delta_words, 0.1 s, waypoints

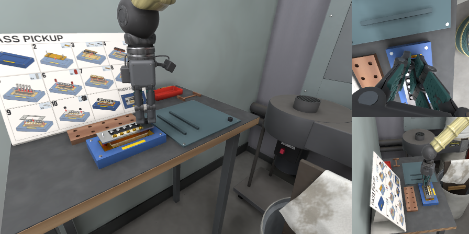R -79 209 432, 0 100 0, 18 0 -98, 11. Camera 274, 0 44 90, 100 -1 0

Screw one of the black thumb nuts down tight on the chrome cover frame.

R up 1 cw 55 close 11
